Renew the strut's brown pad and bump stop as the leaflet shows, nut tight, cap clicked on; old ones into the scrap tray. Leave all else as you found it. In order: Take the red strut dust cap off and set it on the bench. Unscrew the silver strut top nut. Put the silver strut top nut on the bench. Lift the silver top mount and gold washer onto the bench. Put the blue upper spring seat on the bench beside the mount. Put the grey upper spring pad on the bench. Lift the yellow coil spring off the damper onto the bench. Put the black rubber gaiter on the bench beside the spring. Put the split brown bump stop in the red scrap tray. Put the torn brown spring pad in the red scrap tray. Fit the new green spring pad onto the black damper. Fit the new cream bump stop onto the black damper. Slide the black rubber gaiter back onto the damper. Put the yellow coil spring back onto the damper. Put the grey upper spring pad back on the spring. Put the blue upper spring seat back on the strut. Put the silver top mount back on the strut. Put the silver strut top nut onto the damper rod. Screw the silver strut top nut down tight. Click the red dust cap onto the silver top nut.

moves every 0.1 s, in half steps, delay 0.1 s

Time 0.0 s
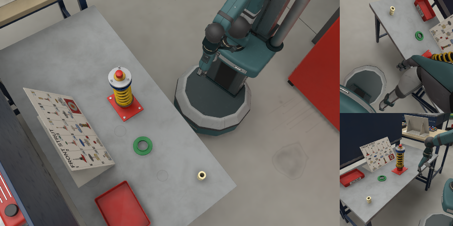C567 R561783428537582544447557437096t515488623i521606624m504606625e607692489

hold
Rm500498500
Ri498500500m500481499
Ri496500500m500456485
Ri495500500m501445462
Rm502458456
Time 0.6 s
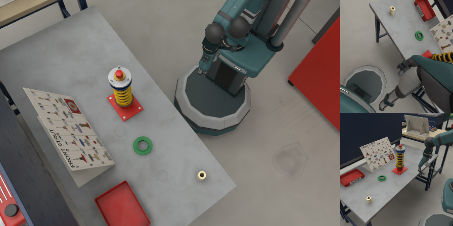C567 R561783428537582544447557437086t515488623i518605624m504573618e607692489

Ri498500500m502481468
Rm501495486
Rm501499493
hold
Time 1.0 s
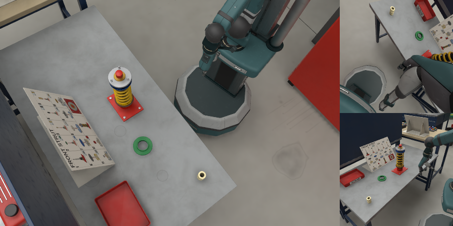C567 R561783428537582544447557437071t515488623i516605624m506543578e607692489

R500494500m500500497
R500482500e500482500
R500464500e500464500
R500450500e500454500
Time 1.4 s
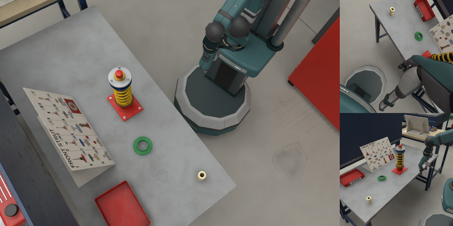C567 R561781428537582544447557437072t515488623i516605624m506543575e607691490

R500446500e503456504
R500450500e502458502
R500456500e500458500
R500466500e497456496
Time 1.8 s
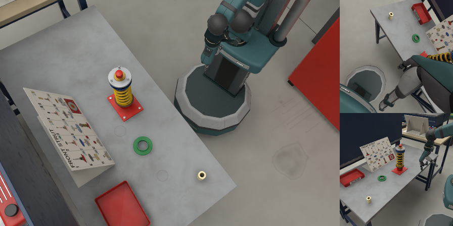C567 R561770428537582544447557437072t515488623i516605624m506543575e608682490

R500482500e495464495
hold
hold
hold
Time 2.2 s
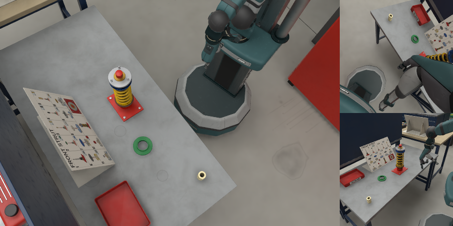C567 R561767428537582544447557437072t515488623i516605624m506543575e607675489

hold
hold
B500500506
B500500518
B500500535
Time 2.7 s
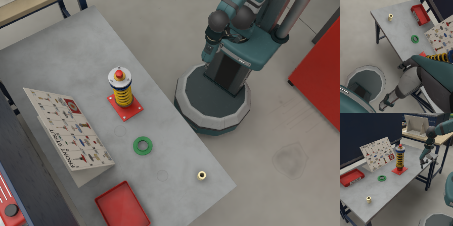C567 R561767428537582544447557437072t515488623i516605624m506543575e607675489

B500500551
B500500563
R502498500 B500500570
B500500572
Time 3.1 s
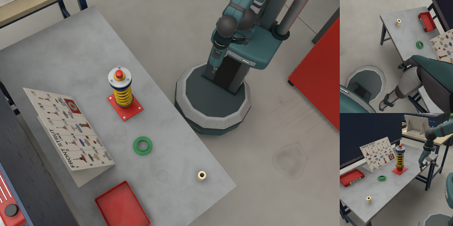C567 R567767424532582548454557432072t515488623i516605624m506543575e607675490

B500500571
B500500564
B500500553
B500500538
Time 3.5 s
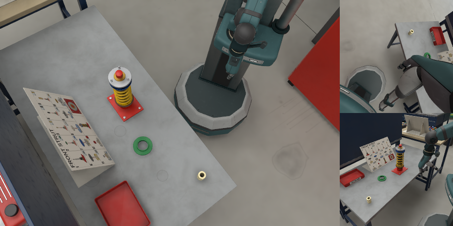C567 R583767417520582554471557423072t515488623i516605624m506543575e606675490

R498500500 B500500521
B501500510
B503500512
B507500524
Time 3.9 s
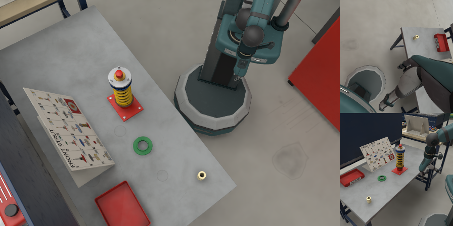C567 R588767415516582555477557421072t515488623i516605624m506543575e606675490

B511500538
B515501551
B517501562
B520501569
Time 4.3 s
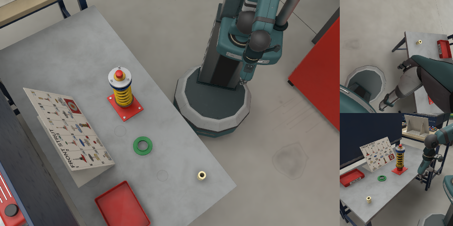C567 R594767410511582556485557419072t515488623i516605624m506543575e605675486

R502500500 B521501574
B523502579
B523502582
B522502579
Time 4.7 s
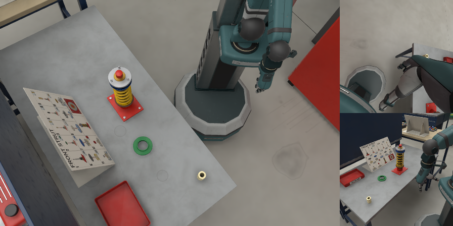C567 R610767401499582557502557418072t515488623i516605624m506543575e604675477

B521502574
B519501567
B517501560
B514501550
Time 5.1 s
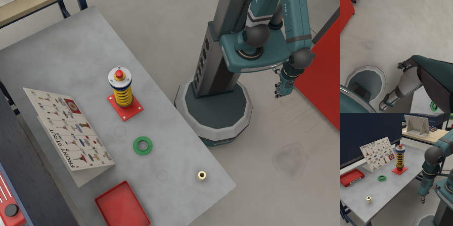C567 R627767395487582556519557420072t515488623i516605624m506543575e605675469

R498500500 B511501539
B507500525
B504500511
hold
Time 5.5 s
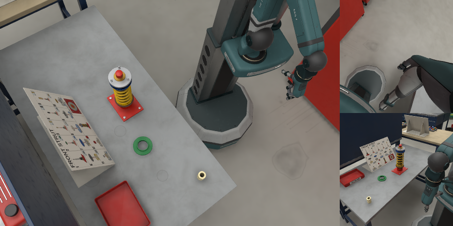C567 R636767393480582554529557423072t515488623i516605624m506543575e606675464

hold
hold
R492500489498506500500t500504501i499496501
R479498474498512498500t500512501i499489501
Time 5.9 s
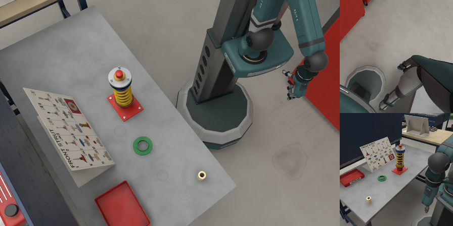C567 R636767393480582554529557423072t515488623i516605624m506543575e606675464

R460498451496522499500t500512501i500489501
R444496431493530497500t500513500i500487500
R431496417489534498500t500512500i500487500
R423496415489534498500t500513500i500487500
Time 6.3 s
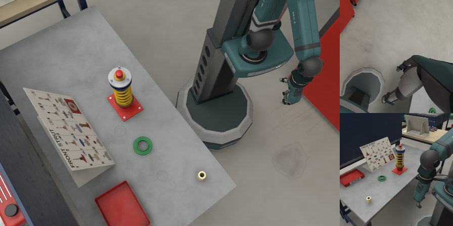C567 R630766384488584554518555418052t515501624i515592625m506543575e609674460

R415494417490532500500t500507500i500495500
R411494417488530500500t501522498i502481498m500500497
R406494422488530500500t500503500i500496500m500500499
R403494429488528500500
